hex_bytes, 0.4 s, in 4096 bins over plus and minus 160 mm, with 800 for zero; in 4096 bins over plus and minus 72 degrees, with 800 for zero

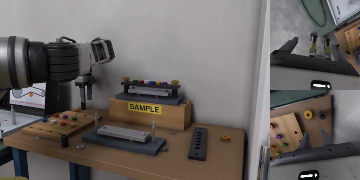R -241 294 1175, 0 100 0, 40 0 92, 42. L -663 103 799, 0 100 0, 94 0 33, 110. Base. Camera 347, 0 21 98, 100 0 0

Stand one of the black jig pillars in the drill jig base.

6598448027FE8018479F07F87D88037FF8017F1000800800863
